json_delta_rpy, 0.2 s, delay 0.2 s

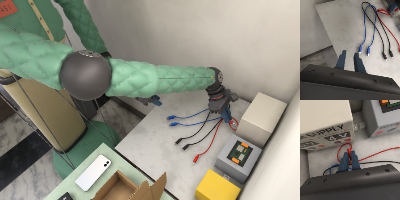R 900 235 52, 50 -7 -86, -14 -99 -1, 10. L 601 158 88, 41 41 -82, 71 -71 0, 24. Base. Camera 953 -366 810, -40 53 -75, 85 52 -9

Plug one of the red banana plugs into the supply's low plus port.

{"right": {"position": {"x": 3.5, "y": -1.0, "z": -1.0}, "grip": 0.00}}
